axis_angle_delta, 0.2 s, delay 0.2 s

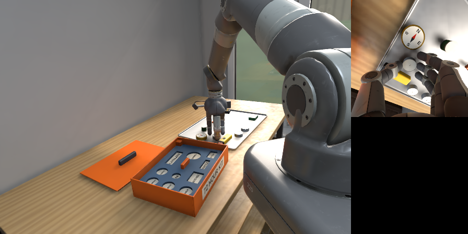R 2 -665 30, 0 0 -100, -27 -96 0, 35, tips 0 -30 176, 30 27 178, 0 28 178, -30 27 178. Base. Camera 315 243 484, -13 -93 -35, -98 18 -9

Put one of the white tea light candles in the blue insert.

position: 0.1 0.2 1.6; gripper: 1.9; thumb: 0.0 0.7 -0.2; index: 0.0 -0.3 -0.1; middle: 0.0 -0.6 -0.1; ring: 0.0 -0.4 -0.1
base: 0.0 0.0 0.0
